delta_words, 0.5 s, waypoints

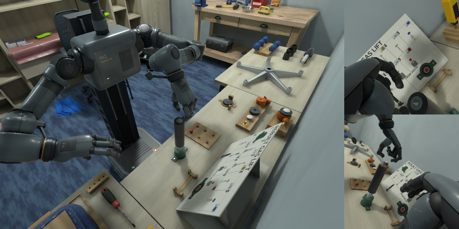R -250 484 341, 33 91 26, 92 -37 11, 96, tips 17 -13 122, 29 106 123, 6 107 125, -18 107 121. L 22 477 502, -1 100 1, -58 -1 81, 19, tips 17 -22 108, 26 -70 109, 6 -44 74, -13 -40 66. Base. Camera 1525, -3 69 73, 100 4 0

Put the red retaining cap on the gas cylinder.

R right 0 L right 0 open 45t500531514i502466515m500500500r500500500 B500500500
